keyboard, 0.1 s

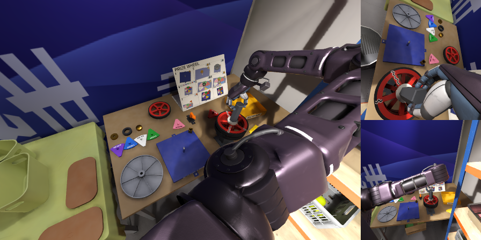R 257 416 429, 42 91 -6, -89 42 15, 30, tips 14 17 104, 20 58 105, 5 61 105, -9 35 47, -18 35 43. Base. Head -48 50. Camera 700, 0 77 64, 100 0 0

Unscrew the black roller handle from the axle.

> s1 q12 x15
